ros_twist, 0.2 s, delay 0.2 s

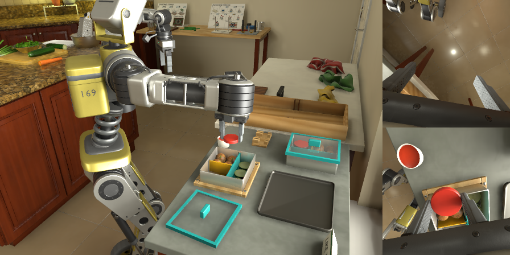R 383 -169 98, 0 -1 -100, 74 -67 0, 55. L 274 296 250, 0 0 -100, 0 100 0, 110. Base. Camera -46 -1061 637, 27 85 -45, 95 -32 -4

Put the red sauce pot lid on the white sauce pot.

right_twist: {linear: {x: 0.033, y: 0.188, z: -0.031}, angular: {x: 0.02, y: 0.00, z: 0.00}}
right_gripper: {position: 0.045}
left_twist: {linear: {x: 0.000, y: 0.000, z: 0.000}, angular: {x: 0.00, y: 0.00, z: 0.00}}
left_gripper: {position: 0.110}
cmd_vel: {linear: {x: 0.000, y: 0.000}, angular: {z: 0.00}}
